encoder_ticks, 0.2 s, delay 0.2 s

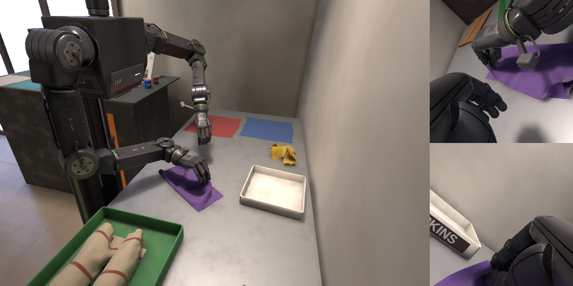R joints -3 9 -54 93 -78 -72 93, 422 -46 859, 64 -21 -74, 70 -23 67, 0, tips 14 32 104, 19 39 105, 4 32 102, -10 38 103, -23 40 92. L joints 59 68 -104 128 43 -28 12, 329 151 903, 2 -3 -100, -43 90 -3, 46, tips 13 -10 104, 17 -68 106, 4 -68 105, -11 -69 102, -23 -71 92. Torso joints 831. Base. Camera 613 -721 1383, -21 85 -48, 97 26 3
2011,2148,1428,3108,1159,1228,3105,0,14,32,104,19,39,105,4,32,102,-10,38,103,-23,40,92,2715,2821,865,3509,2538,1734,2180,46,13,-10,104,17,-68,106,4,-68,105,-11,-69,102,-23,-71,92,831,0,0,2048

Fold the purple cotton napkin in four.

1997,2152,1438,3117,1118,1235,3115,0,15,53,94,16,26,98,5,32,101,-10,38,103,-23,40,92,2715,2821,865,3510,2538,1734,2180,46,13,-10,105,17,-69,105,4,-68,105,-11,-69,102,-24,-71,92,831,0,0,2048
